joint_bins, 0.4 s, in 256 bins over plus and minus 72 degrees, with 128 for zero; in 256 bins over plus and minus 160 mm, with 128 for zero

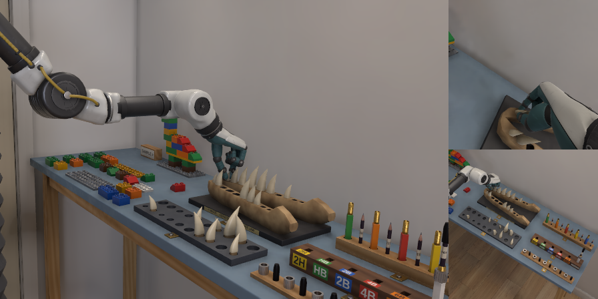R joints 33 9 57 3 -49 6, 633 -328 872, 8 -1 -100, 98 -16 8, 0, tips 15 39 123, 16 56 126, 6 45 64, -10 43 56, -22 41 51. Torso joints 448. Base. Camera -250 -1221 1195, 68 70 -20, 72 -69 4

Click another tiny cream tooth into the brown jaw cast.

127 128 130 128 127 128 0 125 109 139 123 148 142 128 128 128 128 128 128 128 128 128 128 128 128 128
